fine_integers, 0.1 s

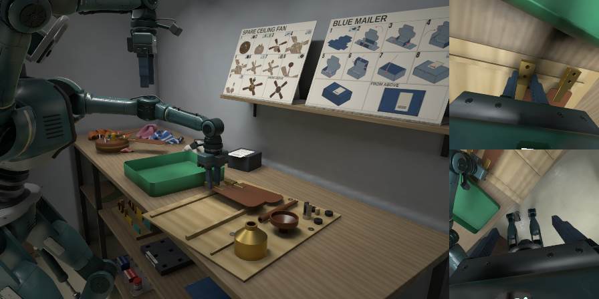R 405 -99 423, 0 0 -100, 0 -100 0, 110. L 596 81 48, 0 0 -100, 78 62 0, 25. Base. Camera 521 -1007 477, 10 96 -26, 99 -10 1
40516,-9925,42315,-31410,16,4,11000,59580,8106,4802,13635,28270,-32,2547,0,0,0

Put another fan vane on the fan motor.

40471,-9953,42329,-31410,16,-7,11000,58784,8954,9837,13015,28562,-34,47,-5,-9,-1
